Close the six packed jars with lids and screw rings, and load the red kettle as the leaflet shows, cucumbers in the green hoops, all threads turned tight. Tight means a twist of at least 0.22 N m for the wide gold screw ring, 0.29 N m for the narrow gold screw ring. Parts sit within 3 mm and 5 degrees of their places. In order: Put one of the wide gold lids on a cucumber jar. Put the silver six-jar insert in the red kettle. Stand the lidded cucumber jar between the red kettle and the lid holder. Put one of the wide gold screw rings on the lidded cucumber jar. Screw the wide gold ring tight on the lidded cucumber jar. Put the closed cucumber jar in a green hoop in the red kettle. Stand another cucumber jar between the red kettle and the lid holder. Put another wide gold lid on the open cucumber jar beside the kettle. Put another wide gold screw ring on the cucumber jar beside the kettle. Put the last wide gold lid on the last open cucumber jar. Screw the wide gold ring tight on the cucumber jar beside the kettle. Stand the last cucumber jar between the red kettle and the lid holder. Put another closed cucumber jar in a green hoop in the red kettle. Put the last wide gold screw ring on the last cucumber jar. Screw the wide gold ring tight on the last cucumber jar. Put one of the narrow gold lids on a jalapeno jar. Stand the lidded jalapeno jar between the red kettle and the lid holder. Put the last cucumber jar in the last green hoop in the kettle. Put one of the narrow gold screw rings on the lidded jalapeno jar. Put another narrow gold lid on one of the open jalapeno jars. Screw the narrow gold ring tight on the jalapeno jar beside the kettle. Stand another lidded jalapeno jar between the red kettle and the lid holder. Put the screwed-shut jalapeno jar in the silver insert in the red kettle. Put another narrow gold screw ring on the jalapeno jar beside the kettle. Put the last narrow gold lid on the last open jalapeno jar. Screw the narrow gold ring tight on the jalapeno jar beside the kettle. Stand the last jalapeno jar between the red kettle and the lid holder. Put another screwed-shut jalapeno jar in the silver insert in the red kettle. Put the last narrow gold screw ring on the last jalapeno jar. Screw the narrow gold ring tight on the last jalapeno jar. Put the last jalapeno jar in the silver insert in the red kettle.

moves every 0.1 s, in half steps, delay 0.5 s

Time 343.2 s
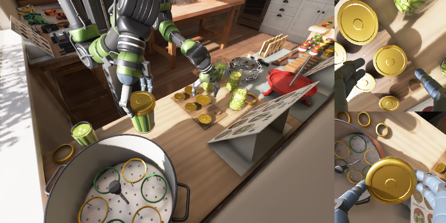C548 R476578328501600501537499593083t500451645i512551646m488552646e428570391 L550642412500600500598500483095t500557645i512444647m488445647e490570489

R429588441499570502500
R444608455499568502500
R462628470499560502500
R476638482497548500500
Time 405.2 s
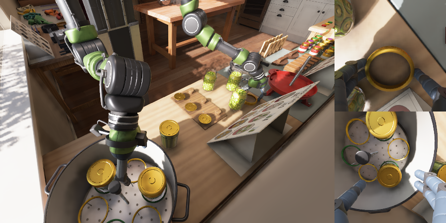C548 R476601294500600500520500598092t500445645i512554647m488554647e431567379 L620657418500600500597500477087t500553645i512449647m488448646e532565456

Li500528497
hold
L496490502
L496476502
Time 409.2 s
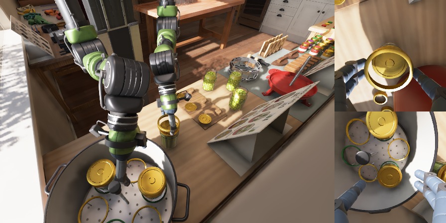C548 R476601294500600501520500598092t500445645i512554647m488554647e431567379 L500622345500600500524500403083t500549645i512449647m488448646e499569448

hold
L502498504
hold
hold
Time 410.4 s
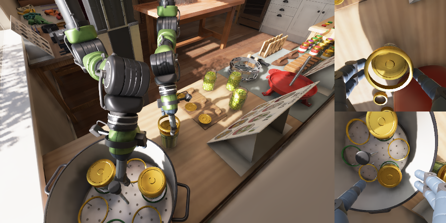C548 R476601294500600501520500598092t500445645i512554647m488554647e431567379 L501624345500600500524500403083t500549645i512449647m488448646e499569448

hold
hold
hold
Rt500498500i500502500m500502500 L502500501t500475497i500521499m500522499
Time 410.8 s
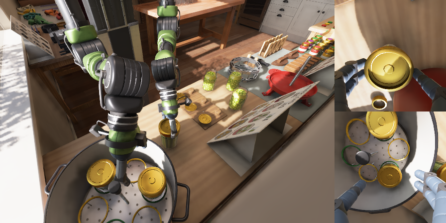C548 R476601294500600501520499598092t500445645i512554647m488554647e431567379 L501628345500600500524500403083t500549645i512449647m488448646e499569448

L502496501t500492500i500507500m500508500
Rm500502500 L502488501t500501500i500499500m500499500
L500472503t500502500i500498500m500498500
L498444503t500503500i500497500m500497500
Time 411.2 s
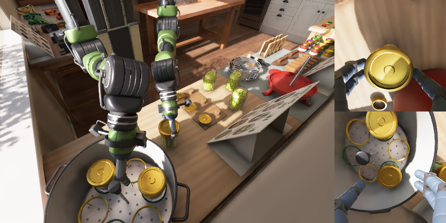C548 R476601294500600501520500598092t500445645i512554647m488554647e431567379 L501629345500600500524501403083t500549645i512449646m488448646e499569448

L494418508t500504500i500497500m500497500
L484400515500502500500t500506500i500498500m500498500
L472390529500504500500t500504500i500500501m500501500
L454388546500506500500i500501500
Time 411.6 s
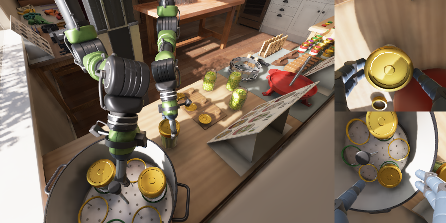C548 R476601294500600501520499598095t500443645i512555647m488555647e431567379 L501629345500600501524501403087t500551645i512447646m488446646e499569448

L439392564500506500500
L425402587503508500500
R501498506 L416412602503508500500
R508500520498496499500 L420428617502508501500
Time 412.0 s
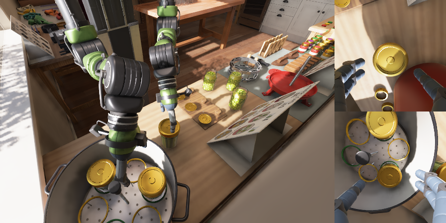C548 R476601294500600501520499598095t500443645i512555647m488555647e431567379 L500617345500600500524500403093t500554645i512444646m488444646e499569449

R520504541498488499500 L430442625502506501500
R535508575500472500500 L448458623
R551512603500454500500 L468468620502500501500
R561516628500434500500 L493480619502494501500
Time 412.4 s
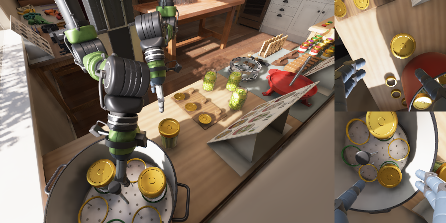C548 R476601294500600501520499598095t500443645i512555647m488555647e431567379 L489596357500600499520499402094t500556645i512445647m488445646e498570454

R565518638500418500500 L515488619502488501500
R565518638500410500500 L538496614503478500500
R563520632501410498500 L560504605503468500500
R556524614501422498500 L580516595503456500500
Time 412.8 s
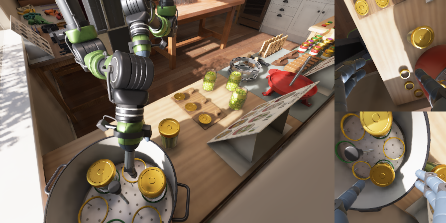C548 R480602302500600500510500599095t500443645i512555647m488555647e429568383 L478586377500600499517499401094t500556645i512445646m488445646e498572465

R546532597501434498500 L594528585500446500500
R537544576501450498500 L605542576501436498500
R527556559501462498500 L611556568501430498500
R515560538501476498500 L605570556501430498500
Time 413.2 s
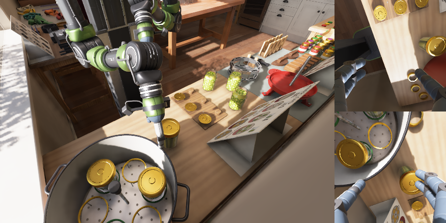C548 R491605325499600500463500593095t500443645i512555647m488555647e423571395 L481584397500600499525499403094t500556645i512445646m488445646e504572481

R506556522501486498500 L590582546501434498500
R500538510 L570596533500446497500
R500518503 L551608522500456497500
L531624512500470497500
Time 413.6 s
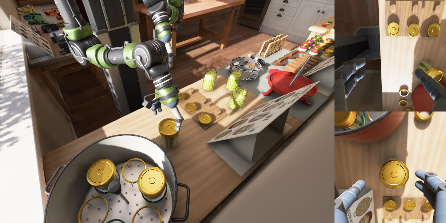C548 R499612341499600499431500573095t500443645i512555647m488555647e417572401 L498590411499600500555500417094t500556645i512445646m488445646e509567501

L515636506501480498500
L505644504500488500500
L502640501498492499500
L499616502
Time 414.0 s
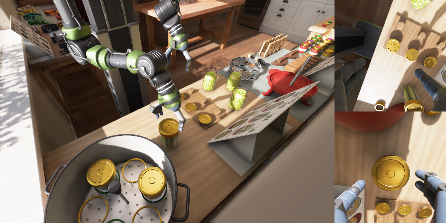C548 R501620345500600500425500566095t500443645i512555647m488555647e415572402 L513604419499600500582501443094t500556645i512445646m488445646e502562513

L499584502
L499546502
L499520502500500500500
hold
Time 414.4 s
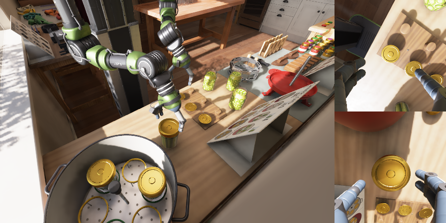C548 R501621345500600500425500566095t500443645i512555647m488555647e415572402 L516628420499600500589501454094t500556645i512445646m488445646e500562514

hold
hold
R496514502 L500514503t500494500i500505500m500506500
R494528501 L503530502502500501500
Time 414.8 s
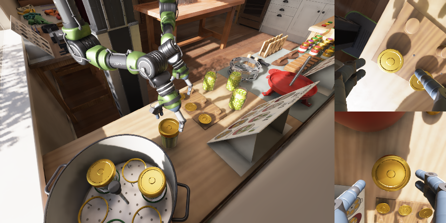C548 R501621345500600500425500566095t500443645i512555647m488555647e415572402 L516642420500600500589500455094t500556645i512445646m488445646e500563511

R494538501 L503542502t500494500i500505500m500506500
R497536500 L503542500i500502500m500502500
R497530500 L500536500t500496500i500503500m500503500
R499524502 L500526500i500501500
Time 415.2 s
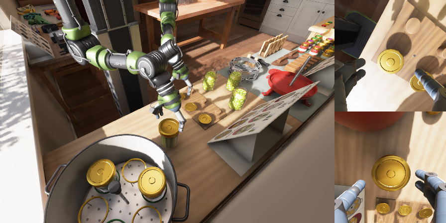C548 R501621345500600500425500566095t500443645i512555647m488555647e415572402 L516642420500600500589500455094t500556645i512446646m488445646e500563511

L499516502t500496500i500503500m500503500
Lt500500501i500502500m500501500
hold
hold
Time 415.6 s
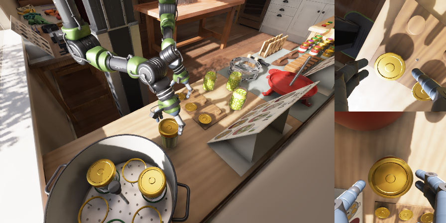C548 R500627345500600500425500566095t500443645i512555647m488555647e414572403 L517649420499600501589501454082t500550645i512450646m488451646e499564509

hold
hold
hold
Rt500509500i500492500m500492500
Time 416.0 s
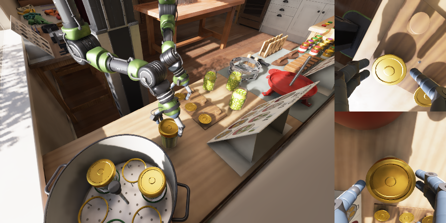C548 R500629345500600500425500566095t500443645i512555647m488555647e414572403 L517652420499600501589501455077t500547645i512453646m488453646e499565508

R497498500t500513500i500489500m500488500
Ri500489500m500488500
R497498500500502500500t500506500i500497500m500496500
R497502500500508500500t500518499i500488500m500487500
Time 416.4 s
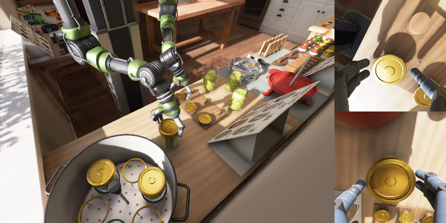C548 R500629345500600500425500566095t500443645i512555647m488555647e414572403 L517652420499600501589501455078t500548646i512453646m488453646e499565508

R496506502500522500500t500530497i500479499m500477499
R495510504500554500500t500533496i500476499m500475499
R494510505500588500500t500535495i500473498m500471498
R495510504500614500500
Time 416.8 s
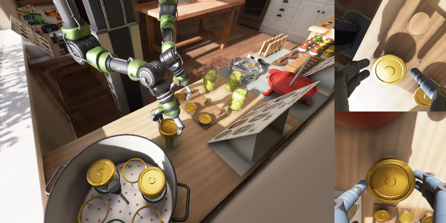C548 R500629345500600500425500566086t500448645i512551647m488551646e414572403 L517652420499600501589501455078t500548646i512453646m488453646e499565508

R495510504500626500500
R496510502499630502500
R496510502500632503500
R496510502500632503500
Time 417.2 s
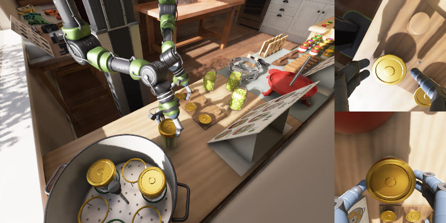C548 R500630345500600500439500579083t500450645i512550647m488551646e415572403 L517652420499600501589501455078t500548646i512453646m488453646e499565508

R496510502500630503500
R497506500500612503500
R497502500500588503500
R497502500500554503500
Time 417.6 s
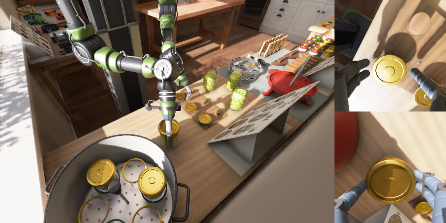C548 R500630345501600500508500600083t500450645i512550647m488551647e421572400 L517652420499600501589501455078t500548646i512453646m488453646e499565508

hold
hold
hold
R497502500500502500500
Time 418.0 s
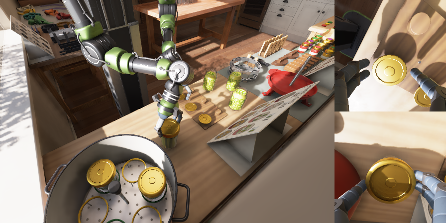C548 R500630345501600500572500570083t500450645i512550647m488551647e433570394 L517652420499600501589501455078t500548646i512453646m488453646e499565508

hold
hold
R497500500t500528497i500479499m500477499 L497500500t500498499i500504500m500504500
R497498500500498500500t500511500i500492500m500491500 Lt500490499i500510500m500506500
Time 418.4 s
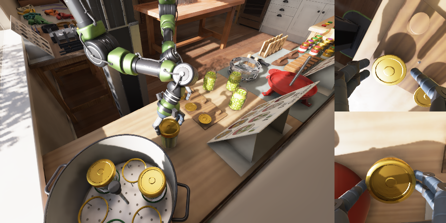C548 R500630345500600500582500557083t500450645i512550647m488551647e437569392 L517652420499600501589501455078t500548646i512453646m488453646e499565508

R498498499500490500500t500499500i500501500m500501500 Li500505500
R498498499500476500500t500498500i500502500m500502500 Lt500495500i500505500m500505500
R500498500500444500500t500497500i500502500m500503500 L497498500t500497500i500504500m500505500
R499498502500412500500t500496500i500503500m500503500 Li500502500m500502500
